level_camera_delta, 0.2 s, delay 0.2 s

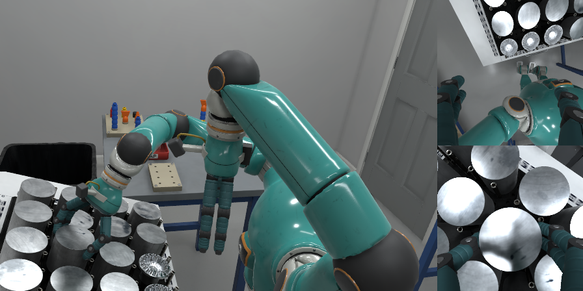R -239 588 686, -45 82 -35, -79 -19 58, 73, tips 0 -46 145, 12 44 147, -12 45 147. L 39 386 545, 0 100 0, 5 0 100, 126, tips 0 75 145, 12 -74 147, -12 -74 147. Base. Camera 1630, 5 43 90, 99 -12 0

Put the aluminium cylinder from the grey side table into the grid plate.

R501521500500500501486t500538490i500469494m500470494 L501500500
